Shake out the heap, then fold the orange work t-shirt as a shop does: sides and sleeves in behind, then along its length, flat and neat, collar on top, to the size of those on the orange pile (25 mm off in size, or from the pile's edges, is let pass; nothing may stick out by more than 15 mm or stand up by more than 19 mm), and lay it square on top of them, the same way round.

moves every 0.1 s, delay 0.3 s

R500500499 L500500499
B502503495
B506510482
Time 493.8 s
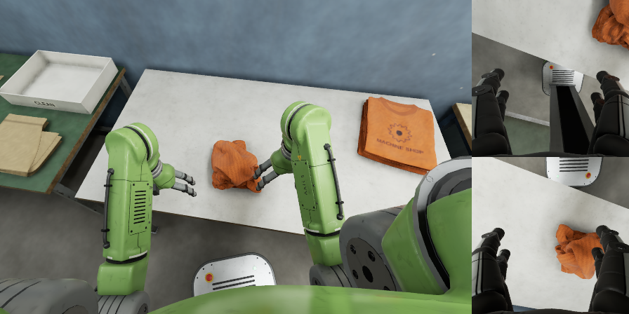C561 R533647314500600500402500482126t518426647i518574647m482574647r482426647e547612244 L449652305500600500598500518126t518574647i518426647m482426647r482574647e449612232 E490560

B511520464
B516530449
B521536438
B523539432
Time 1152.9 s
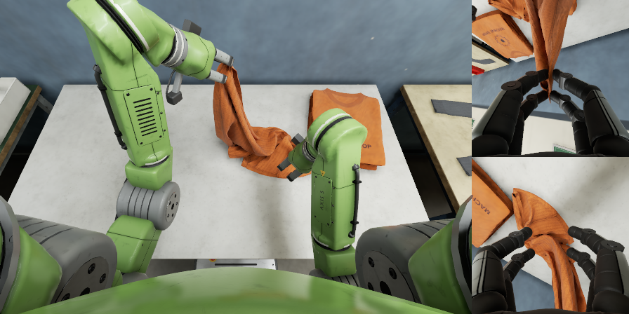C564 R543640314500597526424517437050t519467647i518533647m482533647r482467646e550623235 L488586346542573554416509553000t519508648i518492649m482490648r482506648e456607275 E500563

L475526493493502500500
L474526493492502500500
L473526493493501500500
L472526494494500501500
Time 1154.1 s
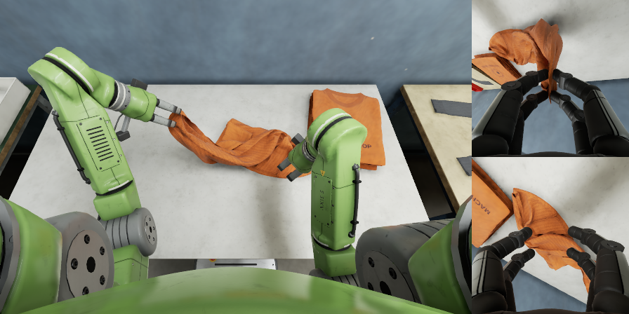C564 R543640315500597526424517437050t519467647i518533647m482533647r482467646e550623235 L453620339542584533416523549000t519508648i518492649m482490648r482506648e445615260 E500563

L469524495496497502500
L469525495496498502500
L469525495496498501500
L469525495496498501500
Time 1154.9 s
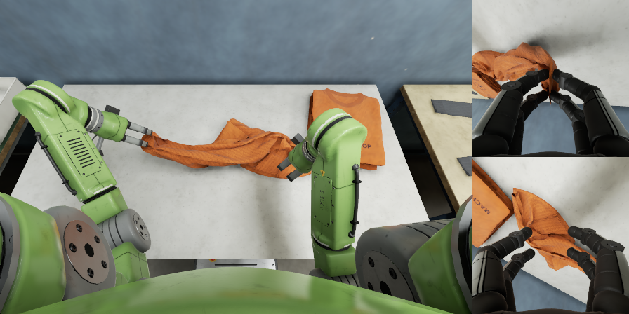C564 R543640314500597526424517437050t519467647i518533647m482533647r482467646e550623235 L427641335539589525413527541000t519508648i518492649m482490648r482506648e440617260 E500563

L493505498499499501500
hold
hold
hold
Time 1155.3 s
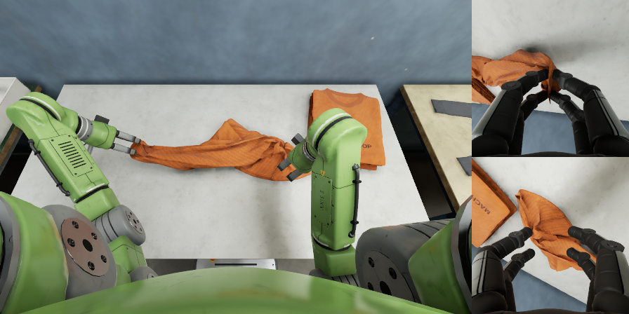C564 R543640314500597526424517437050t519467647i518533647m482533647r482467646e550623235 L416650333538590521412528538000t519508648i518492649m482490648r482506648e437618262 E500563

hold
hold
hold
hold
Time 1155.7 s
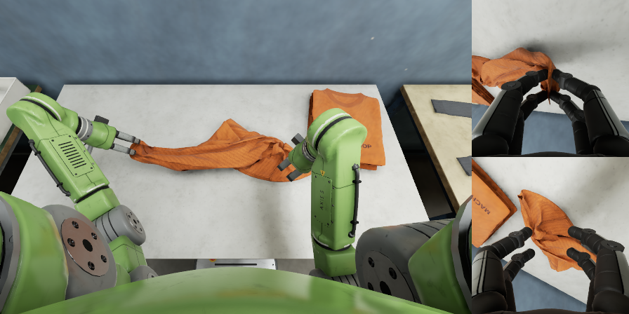C564 R543640315500597526424517437050t519467647i518533647m482533647r482467646e550623235 L416651334537591521411527537000t519508648i518492649m482490648r482506648e436618262 E500563

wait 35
R496501505499493499500t500501500i500498500m500498500r500501500
R492502510499485497500t500505499i500492499m500492499r500508499
R489503513499482496500t500502500i500498500m500498500r500502500
R489503514499482496500t500505499i500494499m500494499r500506499
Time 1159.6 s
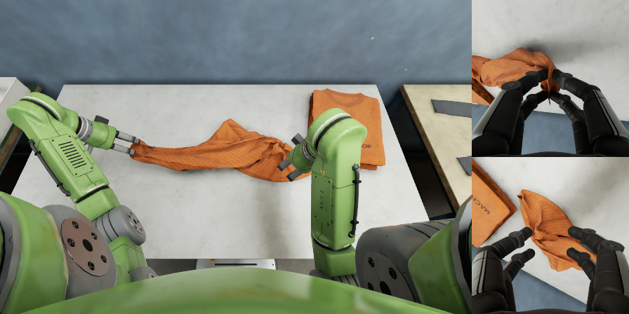C564 R543640315500597526425517436050t519467647i518533647m482533647r482467646e550623235 L416651334537591521411527537000t519508648i518492649m482490648r482506648e437618262 E500563

R490503514499482497500t500499500i500503500m500502500r500498500
R490502513499481497500
R489502513499482496500
R489502513499482496500r500498501
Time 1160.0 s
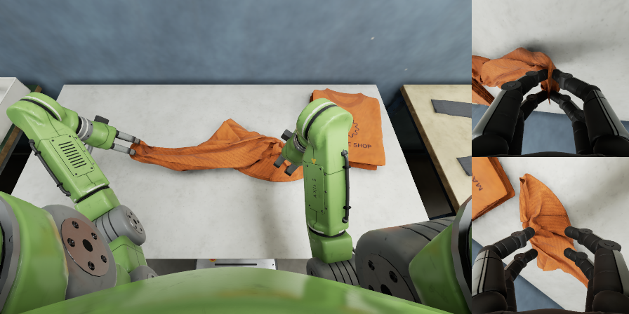C564 R538642320499597523444519419040t519472646i518527646m482528646r482473646e549622241 L416651334537591521411527537000t519508648i518492649m482490648r482506648e437618261 E500563

R490502513499482497500
R490503513498482497500
R490502513499482497500
R490502513499482496500
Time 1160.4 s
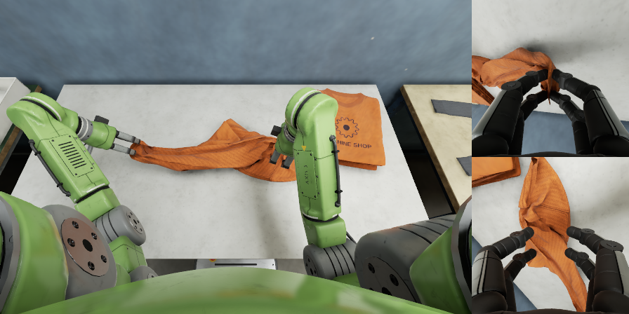C564 R534643326499598520469519407045t519469646i518531646m482530646r482469646e548620247 L416651333537591521411527537000t519508648i518492649m482490648r482506648e437618261 E500563

R490502513499482496500
R489503513499482497500
R489503513499482497500
R490503513499482497500
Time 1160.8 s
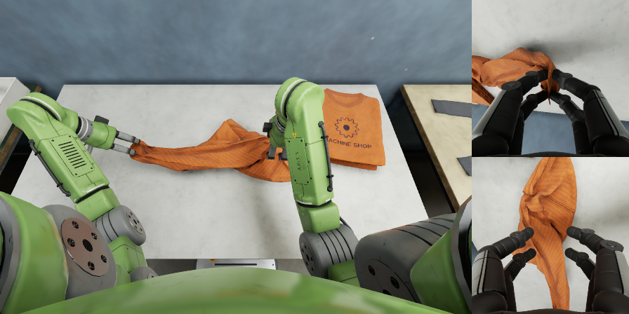C564 R529644332499598517495517402046t519469646i518531646m482530646r482469647e546618254 L416651333537591521411527537000t519508648i518492649m482490648r482506648e437618261 E500563

R490502513499482497500
R490503512499482497500
R491503511499482497500
R491504510499481498500
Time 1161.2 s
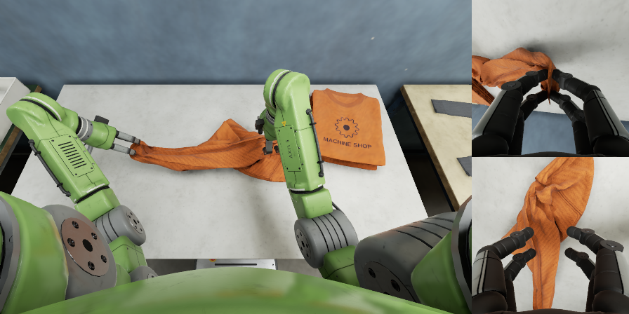C564 R525646338499599515522514403046t519469646i518531646m482530646r482469647e544616260 L416651333537591521411527537000t519508648i518492649m482490648r482506648e437618261 E500563

R492505509500481499500
R492505508500481499500
R492505508499481499500
R492505508499481499500
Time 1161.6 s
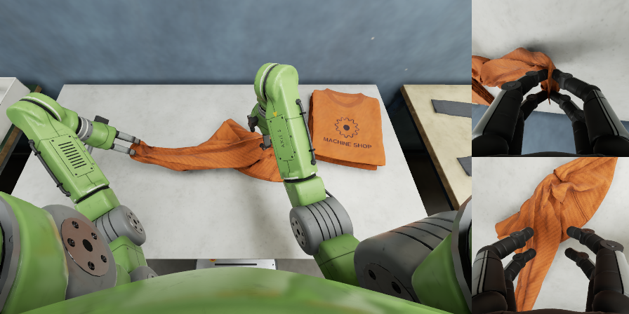C564 R520648343500599512548511413046t519469646i518531646m482530646r482469647e542614266 L416651333537591521411527537000t519508648i518492649m482490648r482506648e437618261 E500563

R492506508499481499500
R492505508499482499500
R492505508499482499500
R493505508499481499500
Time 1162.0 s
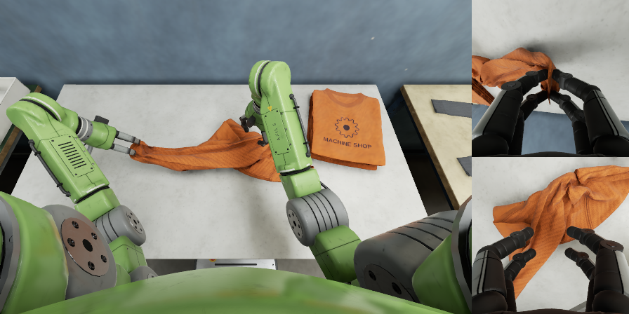C564 R517650347498599510570509429046t519469646i518531646m482530646r482469647e540613270 L416651333537591521411527537000t519508648i518492649m482490648r482506648e437618261 E500563

R493505508499481499500
R492505508500481499500
R492505508500481499500
R492505508499481499500
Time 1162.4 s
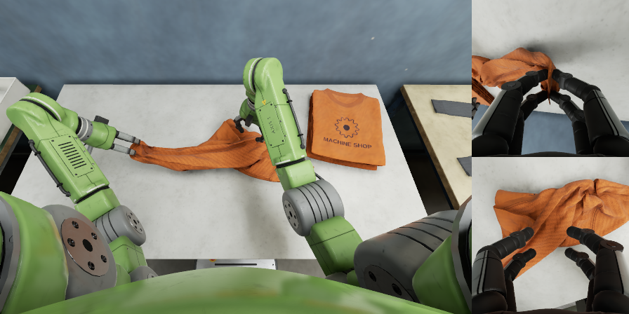C564 R513653350498600508587506450046t519469646i518531646m482530646r482469647e539611274 L416651333537591521411527537000t519508648i518492649m482490648r482506648e437618261 E500563

R492505508499482499500
R492505508499482499500
R492505508499481499500
R492505508499481499500
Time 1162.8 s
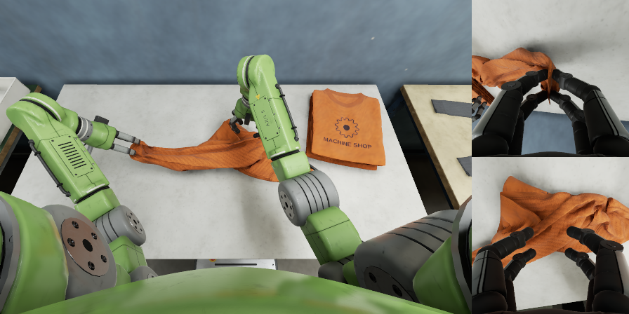C564 R510655354498600505597503476046t519469646i518531646m482530646r482469647e536610279 L416651333537591521411527537000t519508648i518492649m482490648r482506648e437618261 E500563

R492505508499481499500
R493505509500481499500
R493505509500481499500
R492505508499482499500
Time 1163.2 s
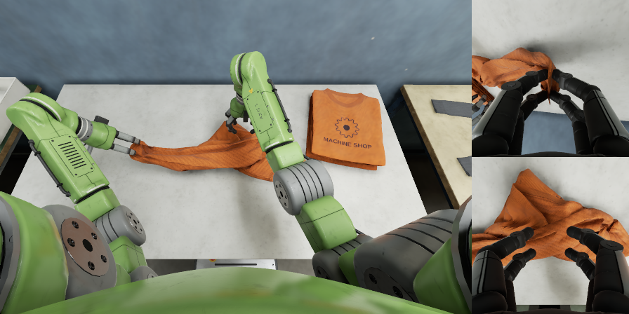C564 R506658358499600503600501503046t519469646i518531646m482530646r482469647e534607284 L416651333537591521411527537000t519508648i518492649m482490648r482506648e437618261 E500563

R492505508499482499500
R492505507499482500500
R496502504500488500500
R499500501
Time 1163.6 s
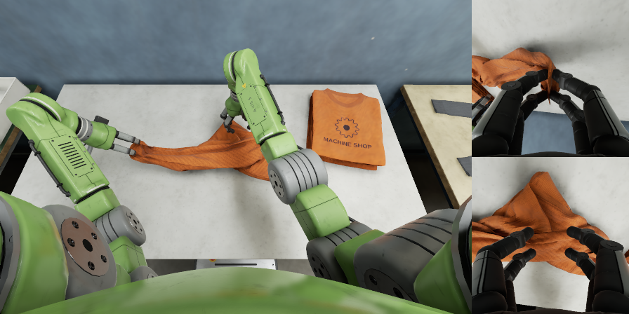C564 R502660362500600501596500530046t519469646i518531646m482530646r482469647e531605289 L416651333537591521411527537000t519508648i518492649m482490648r482506648e437618261 E500563

R501499499
hold
hold
hold
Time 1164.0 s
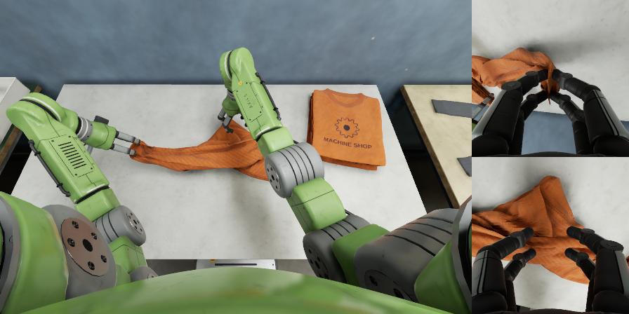C564 R501662363500600500590500543046t519469646i518531646m482530646r482469647e529603292 L416651333537591521411527537000t519508648i518492649m482490648r482506648e437618261 E500563

hold
R500512500500497500500i500499500m500499500r500503499
R498525500500493500500t500506499i500491499m500491499r500510498
R497532499500492500500t500501500i500498500m500498500r500503499
R498530499500492500500t500507499i500490498m500490498r500510498
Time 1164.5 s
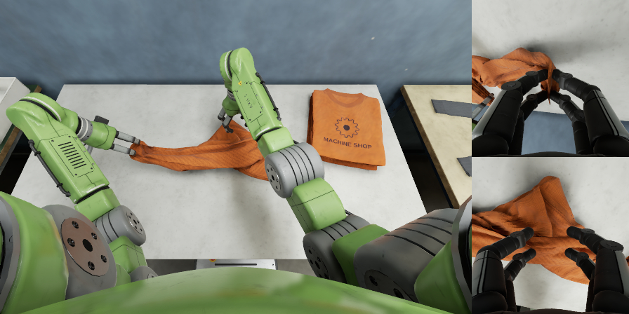C564 R500662364500600500590500543046t519469646i518531646m482530646r482469647e529603292 L416651333537591521411527537000t519508648i518492649m482490648r482506648e437618261 E500563

R499523499t500498501i500503501m500503501r500496501
R500515499t500498501m500504501
R501511499i500505501
R501511499
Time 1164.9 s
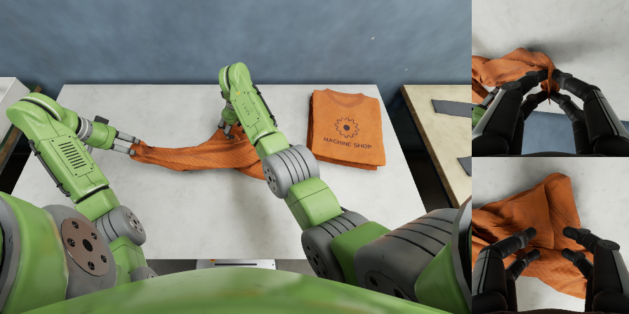C564 R499675364501600499585500553033t519474645i518524645m482523645r482477645e529607293 L416651333537591521411527537000t519508648i518492649m482490648r482506648e437618261 E500563

R501511499
R501510499
R501506499
Re501493500
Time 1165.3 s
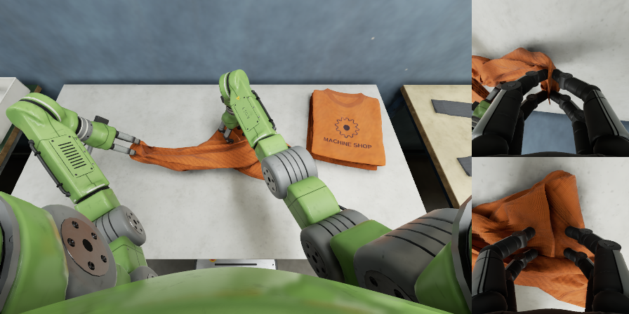C564 R499680364501600500585500553041t519471647i518529646m482528646r482471646e528609293 L416651333537591521411527537000t519508648i518492649m482490648r482506648e437618261 E500563

hold
hold
hold
hold
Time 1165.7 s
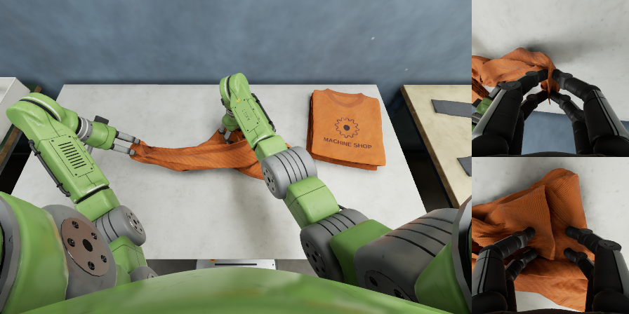C564 R499682364501600500585500553041t519471647i518529646m482528646r482471646e528610293 L416651333537591521411527537000t519508648i518492649m482490648r482506648e437618261 E500563

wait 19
Rt500505500i500495500m500495500r500505500
R500499498
R499499498t500505500
R499499498t500505500i500495500m500495500r500505500
R499500498t500505500
R499500498t500505500i500495500m500495500r500505500
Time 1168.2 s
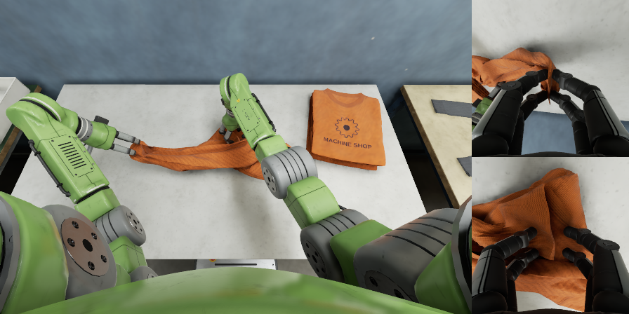C564 R499682364501600500585500553034t519475647i518526646m482525646r482474646e528609293 L416651333537591521411527537000t519508648i518492649m482490648r482506648e437618261 E500563

R499499498t500505500i500495500m500495500r500505500
R499499498t500505500i500495500m500495500r500505500
Rt500505500i500495500m500495500r500505500
R499500498t500505500i500495500m500495500r500505500
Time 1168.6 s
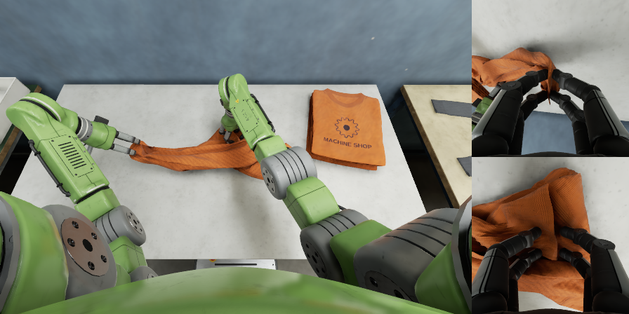C564 R498683363501600500585500553024t519481647i518521646m482520646r482479646e528609293 L416651333537591521411527537000t519508648i518492649m482490648r482506648e437618261 E500563

R499499498t500505500i500495500m500495500r500505500
R499499498t500505500i500495500m500495500r500505500
R500499498t500505500i500495500m500495500r500505500
R500500498t500505500i500495500m500495500r500505500
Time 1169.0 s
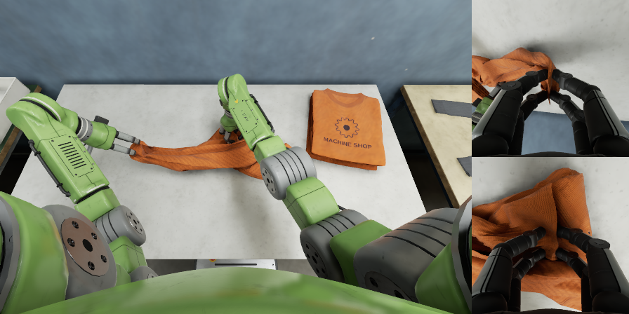C564 R498683363501600500585500553012t519487647i518515647m482514647r482485646e528609293 L416651333537591521411527537000t519508648i518492649m482490648r482506648e437618261 E500563

R500499498t500505500i500495500m500495500r500505500
Rt500506500i500494500m500495500r500505500
Rt500506499i500493499m500494499r500506499
R501500499t500503499i500497499m500493499r500507499
